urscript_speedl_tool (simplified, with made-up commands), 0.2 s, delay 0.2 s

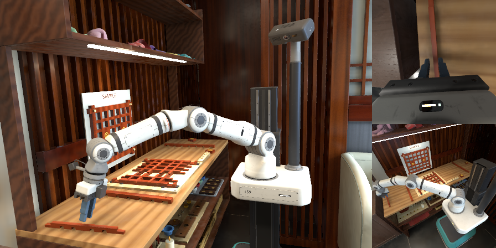R -348 416 825, -28 96 -5, 24 12 96, 22. Base. Camera 455, -1 15 99, 100 5 0

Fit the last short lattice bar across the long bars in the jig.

speedl(in_tool([0.000, 0.000, 0.000, 0.00, 0.00, 0.00]), a=5)
rq_move(205)
set_base([0.000, 0.000, 0.00])
